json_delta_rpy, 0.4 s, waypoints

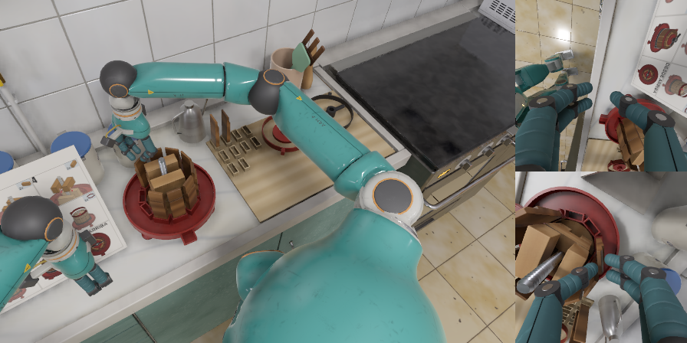R 578 -87 191, 2 3 -100, 97 23 3, 9, tips 0 -13 145, 12 13 147, -12 14 146. L 399 166 222, 2 -9 -100, 98 -19 4, 22, tips 0 20 145, 12 -19 147, -12 -19 146. Base. Camera 27 196 924, 33 -48 -81, -77 -63 6

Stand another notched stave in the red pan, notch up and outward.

{"right": {"position": {"x": 0.0, "y": 0.0, "z": 14.1}, "grip": 0.09, "thumb": {"thumb_x": 0.0, "thumb_y": -1.6, "thumb_z": 0.4}, "index": {"index_x": 0.0, "index_y": 1.8, "index_z": 0.1}, "middle": {"middle_x": 0.0, "middle_y": -0.1, "middle_z": 0.5}}, "left": {"position": {"x": 0.0, "y": 0.1, "z": -0.2}, "thumb": {"thumb_x": 0.0, "thumb_y": 0.1, "thumb_z": 0.1}, "index": {"index_x": 0.0, "index_y": -0.4, "index_z": 0.1}, "middle": {"middle_x": 0.0, "middle_y": -0.4, "middle_z": 0.1}}}
